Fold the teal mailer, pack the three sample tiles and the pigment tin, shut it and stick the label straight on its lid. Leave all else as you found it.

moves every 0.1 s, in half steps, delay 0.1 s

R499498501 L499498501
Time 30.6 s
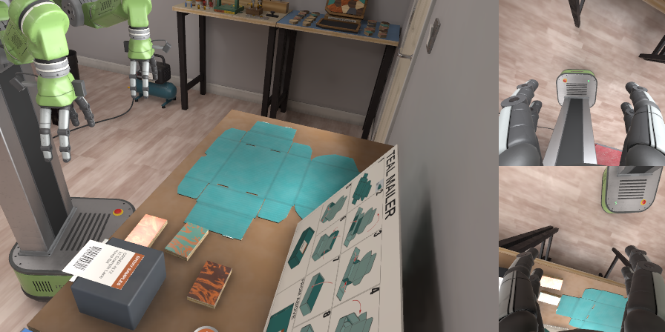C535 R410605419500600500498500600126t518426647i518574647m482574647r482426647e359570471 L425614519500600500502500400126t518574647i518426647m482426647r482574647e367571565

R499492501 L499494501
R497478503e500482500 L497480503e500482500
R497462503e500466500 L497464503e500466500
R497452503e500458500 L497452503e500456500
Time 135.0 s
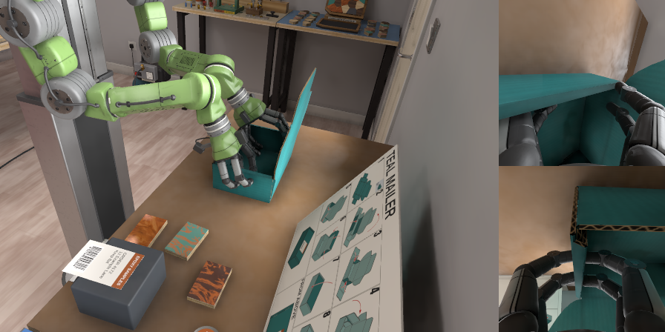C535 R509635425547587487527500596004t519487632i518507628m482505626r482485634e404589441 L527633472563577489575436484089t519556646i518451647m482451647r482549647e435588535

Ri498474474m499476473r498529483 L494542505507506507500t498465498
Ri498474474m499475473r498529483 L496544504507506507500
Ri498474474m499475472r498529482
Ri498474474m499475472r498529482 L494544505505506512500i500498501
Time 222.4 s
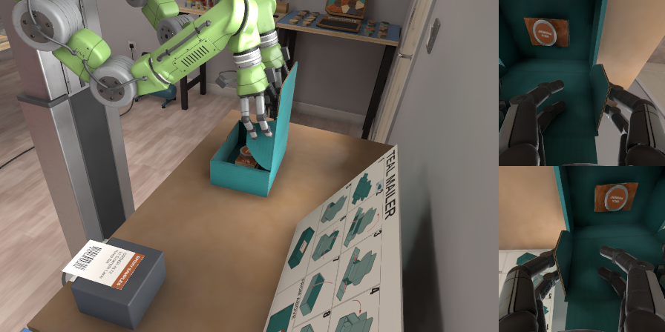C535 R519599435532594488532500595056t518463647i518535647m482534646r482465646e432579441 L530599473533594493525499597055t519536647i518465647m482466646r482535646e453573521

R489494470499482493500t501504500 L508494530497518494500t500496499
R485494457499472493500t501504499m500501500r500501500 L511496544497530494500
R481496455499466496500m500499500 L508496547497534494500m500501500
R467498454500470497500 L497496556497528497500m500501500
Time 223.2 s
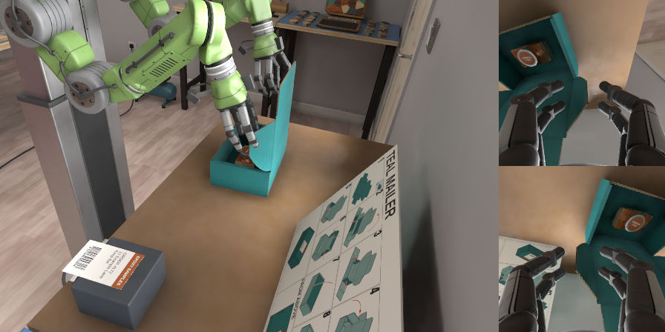C535 R505598419538593500502499600053t519466647i518535647m482535647r482465646e420582436 L527598493532593480553500585053t519534646i518465647m482465646r482535647e444575530

L488500516
L500502503501500501500
hold
hold
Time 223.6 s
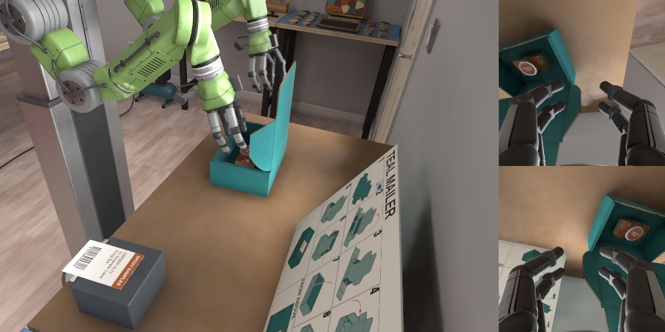C535 R501598418536593500501500600054t519465647i518535647m482535647r482465646e417582436 L524598497530594481554500584053t519534646i518465647m482465646r482535647e441574532

R500460527500506497500
R500420551500514494500
R505406563502518493500
R514408566502520490500
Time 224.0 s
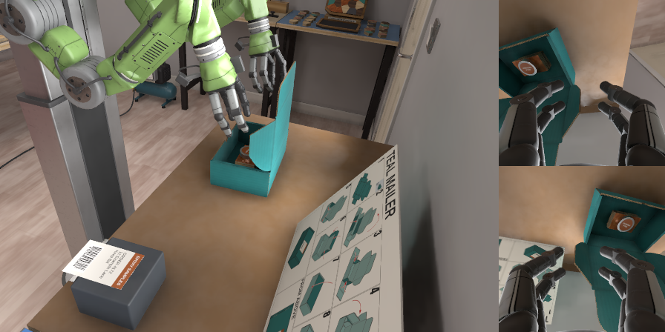C535 R502588424538592498508499600054t519465647i518535647m482535647r482465646e418579437 L525598497530594481554500584053t519534646i518465647m482465646r482535647e441574532

R525414566498518480500e512464519 Le501502499
R536422564493516469500 Le501494499
R546432563489514458500
R554440562487512453500
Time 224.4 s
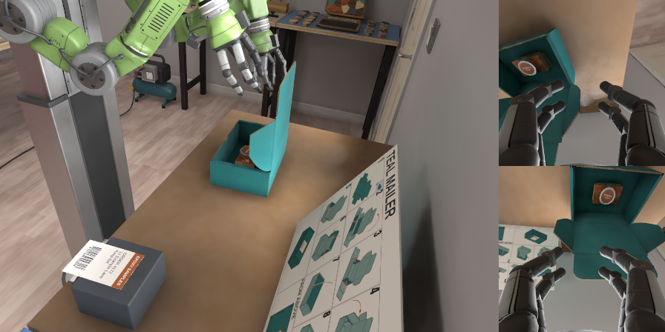C535 R509570438553584489521500598054t519465647i518535647m482535647r482465646e422573441 L525598497530594481554500584053t519534646i518465647m482465646r482535647e441574532

R559450557487510453500
R567462547489508456500
R582480537491504460500
R592498527492500464500
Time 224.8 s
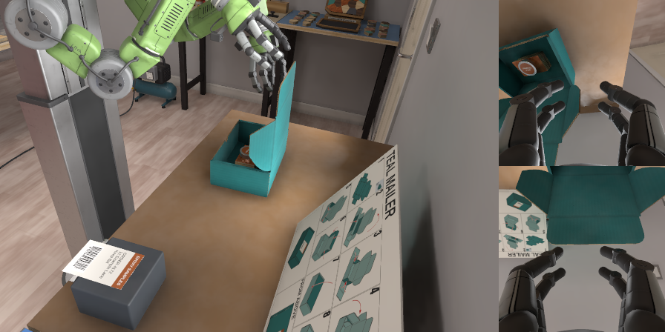C535 R524560449575562477528501596054t519465647i518535647m482535647r482465646e426578447 L525598497530594481554500584053t519534646i518465647m482465646r482535647e441574532

R572526511494500476500
R536548498
R487548501495498486500
R451536509493498474500
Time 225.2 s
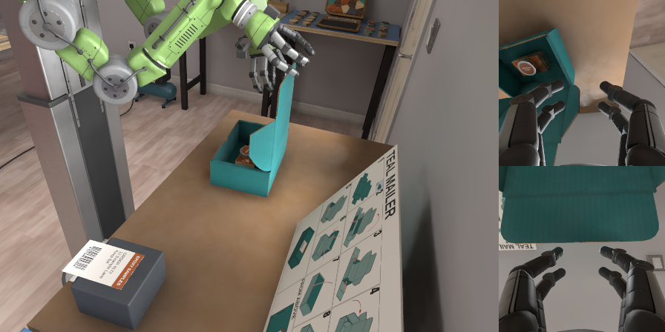C535 R537566451583549475529500596054t519465647i518535647m482535647r482465646e428582449 L525599497530594481554500584053t519534646i518465647m482465646r482535647e441574532

R449520509488500457500
R462514505483500445500
R471516504480500442500t500499500
R473522506481500447500
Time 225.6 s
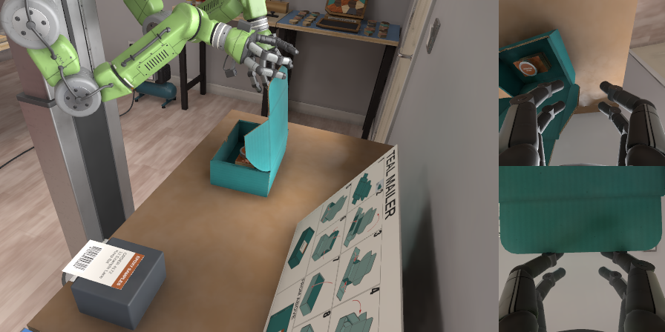C535 R528567453594517472529499596054t519466647i518536647m482535647r482465646e408588443 L524598497530594481554500584053t519534646i518465647m482465646r482535647e441574532

R466534510486498461500i500498500
R456548511490498477500
R456562508
R464572505t501500499
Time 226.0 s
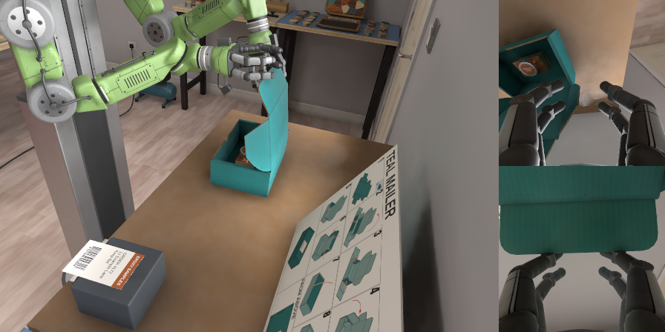C535 R519570456596490473528499596054t518464647i518535647m482535647r482465646e395589436 L524598497530594481554500584053t519534646i518465647m482465646r482535647e441574532

R474558504502502514500
R479554500507502529500
R486544499508502533500
R490538498506502530500
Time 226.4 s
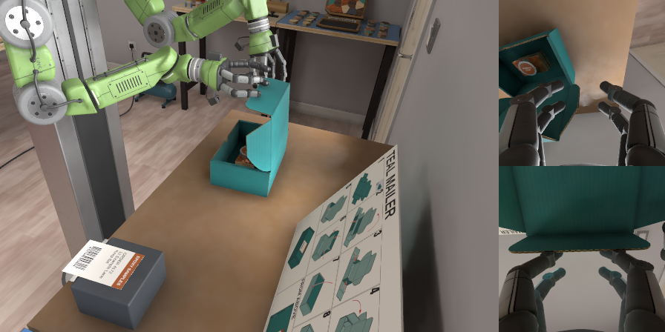C535 R514582458596503472528500596054t518465646i518535647m482535647r482465646e391589432 L525598497530594481554500584053t519534646i518465647m482465646r482535647e441574532

R499532499506500524500
R506530495506500522500t500500501
R512528492505500520500
R512522492505500520500
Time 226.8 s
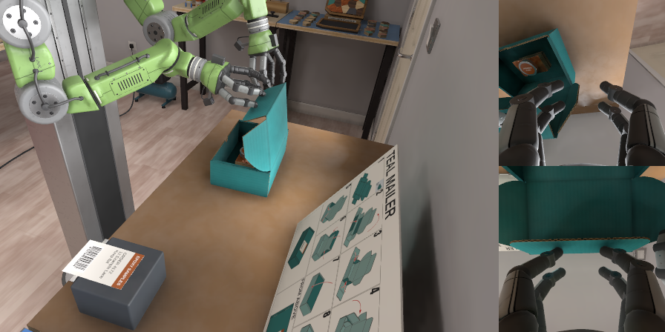C535 R514589457594521473528500596055t519465646i518535647m482535647r482465646e391589433 L524598497530594481554500584053t519534646i518465647m482465646r482535647e441574532

R500498497505502520500
R492470500505502520500
R496450498507502529500
R510440493511502542500i500501500
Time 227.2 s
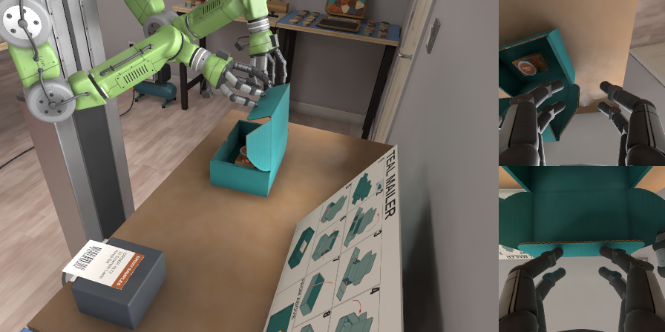C535 R514587457590536473528500596054t518465647i518535647m482535647r482465646e394589435 L525598497530594481554500584053t519534646i518465647m482465646r482535647e441574532

R530430492513500550500
R543426482517502552500 L498498504500496503500
R540452443522512548500 L496490525501480510500
R529488401526524544500 L495484548505462517500
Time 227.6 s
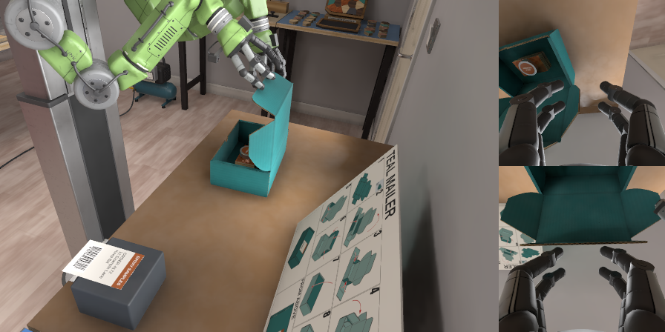C535 R520574454571567478530499595055t518465647i518535647m482535647r482465646e417584446 L524598498529594482551501586053t519534646i518465647m482465646r482535647e441574532

R522516381526532541500 L506482548506454522500
R519528381526534541500 L524486538506452522500
R521544389526534541500 L556494517505450523500
R521558400526534541500 L582504496505450523500
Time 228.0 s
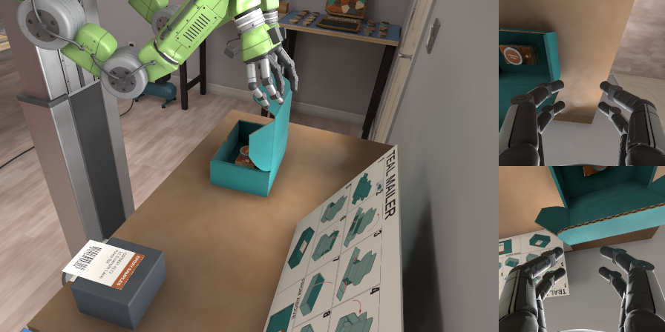C535 R525579429542589481551494586055t518465647i518535647m482535647r482465646e438575442 L528595508518598493520503598053t519534646i518465647m482465646r482535647e447569531

R508564420523534541500 L582508472506452522500
R492562437523534541500 L562508452506452522500
R473558452525532539500 L539508435505452520500
R462550464525530537500 L518508430505456517500
